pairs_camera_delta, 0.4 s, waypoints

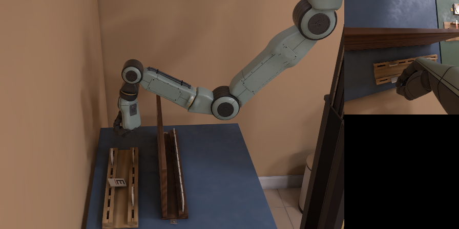R -206 47 1652, -60 40 69, 45 88 -11, 0, tips 20 49 148, 31 62 150, 8 63 150, -14 48 79. Camera 1060, 0 -86 -50

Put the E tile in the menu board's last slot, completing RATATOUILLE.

position x=+1 y=-3 z=+2 rotation rx=+0.0 ry=+1.0 rz=+1.3 grip=+1 thumb thumb_x=+0 thumb_y=+3 thumb_z=+0 index index_x=-1 index_y=-3 index_z=-1 middle middle_x=+0 middle_y=-3 middle_z=-1 ring ring_x=+0 ring_y=+0 ring_z=-5
